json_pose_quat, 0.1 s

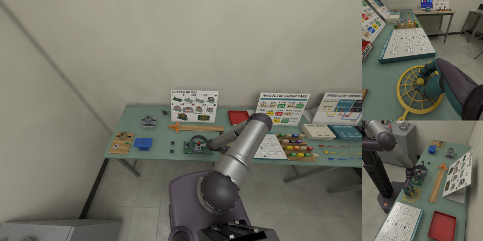R 382 -307 21, 44 -38 -81, -65 -76 0, 17, tips 15 29 124, 24 61 125, 6 61 125, -10 43 56, -22 42 50. Base. Head -10 52. Camera 16 139 941, 61 -11 -79, -17 -99 0
{"arm": {"position": [0.382, -0.307, 0.021], "rotation": [0.108, 0.892, -0.330, 0.288], "gripper": 0.017, "thumb": [0.015, 0.029, 0.124], "index": [0.024, 0.061, 0.125], "middle": [0.006, 0.061, 0.125], "ring": [-0.010, 0.043, 0.056], "little": [-0.022, 0.042, 0.050]}, "base": [0.000, 0.000, 0.000], "head": [-0.173, 0.907]}

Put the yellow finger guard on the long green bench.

{"arm": {"position": [0.382, -0.307, 0.023], "rotation": [0.108, 0.892, -0.331, 0.288], "gripper": 0.023, "thumb": [0.015, 0.026, 0.124], "index": [0.024, 0.065, 0.125], "middle": [0.006, 0.066, 0.125], "ring": [-0.010, 0.044, 0.055], "little": [-0.021, 0.041, 0.051]}, "head": [-0.171, 0.905]}
